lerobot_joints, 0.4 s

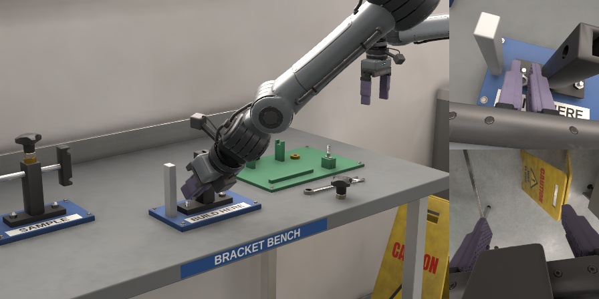R joints 23 4 9 62 1 -86 -10, 552 -335 57, 0 0 -100, 0 -100 0, 94. L joints -29 60 -4 68 -9 18 -127, 365 645 63, 74 -7 -66, -9 -100 0, 12. Torso joints 661. Base. Camera -630 1628 557, 65 -70 -28, -74 -68 -1
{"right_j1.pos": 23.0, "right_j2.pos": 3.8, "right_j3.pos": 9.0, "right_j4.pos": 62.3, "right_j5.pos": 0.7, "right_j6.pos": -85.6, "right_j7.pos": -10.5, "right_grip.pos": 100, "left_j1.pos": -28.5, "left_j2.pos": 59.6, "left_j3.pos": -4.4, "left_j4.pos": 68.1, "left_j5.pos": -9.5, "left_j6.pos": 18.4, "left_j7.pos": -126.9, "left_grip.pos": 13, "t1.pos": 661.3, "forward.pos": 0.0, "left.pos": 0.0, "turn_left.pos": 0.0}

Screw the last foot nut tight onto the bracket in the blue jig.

{"right_j1.pos": 23.0, "right_j2.pos": 3.8, "right_j3.pos": 9.0, "right_j4.pos": 62.3, "right_j5.pos": 0.7, "right_j6.pos": -85.6, "right_j7.pos": -10.5, "right_grip.pos": 100, "left_j1.pos": -27.6, "left_j2.pos": 59.5, "left_j3.pos": -4.9, "left_j4.pos": 67.7, "left_j5.pos": -9.8, "left_j6.pos": 18.2, "left_j7.pos": -127.0, "left_grip.pos": 0, "t1.pos": 661.2, "forward.pos": 0.0, "left.pos": -0.1, "turn_left.pos": 0.0}
